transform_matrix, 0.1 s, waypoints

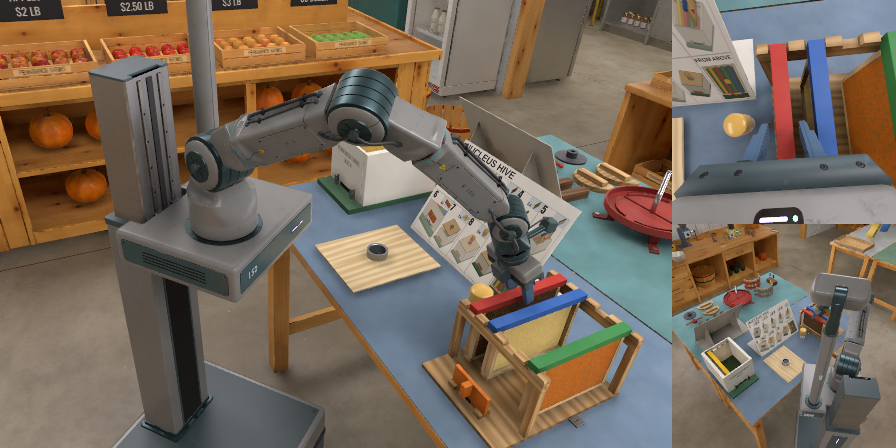R 683 152 934, 26 33 -91, 78 -62 -1, 42. Base. Camera 671 -856 1668, -32 78 -54, 91 41 5
matrix: 0.568 0.782 0.257 0.683 0.707 -0.624 0.334 0.152 0.421 -0.009 -0.907 0.934; gripper: 0.042
base: 0.000 0.000 0.000

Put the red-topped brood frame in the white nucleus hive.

matrix: 0.568 0.780 0.262 0.683 0.704 -0.626 0.335 0.151 0.426 -0.006 -0.905 0.928
